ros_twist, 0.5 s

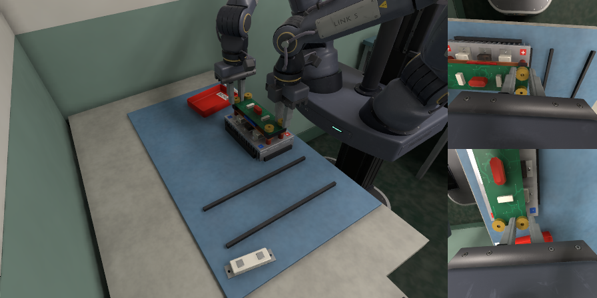R 432 -138 110, 0 0 -100, 100 -6 0, 22. L 391 30 110, 0 0 -100, 6 100 0, 22. Base. Camera 804 458 551, -34 -65 -68, -85 52 -6

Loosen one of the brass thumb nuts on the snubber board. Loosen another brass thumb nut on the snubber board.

right_twist: {linear: {x: 0.001, y: -0.001, z: 0.000}, angular: {x: 0.00, y: 0.01, z: 2.11}}
right_gripper: {position: 0.000}
left_twist: {linear: {x: 0.001, y: 0.001, z: 0.000}, angular: {x: 0.00, y: 0.00, z: 2.11}}
left_gripper: {position: 0.000}
cmd_vel: {linear: {x: 0.000, y: 0.000}, angular: {z: 0.000}}
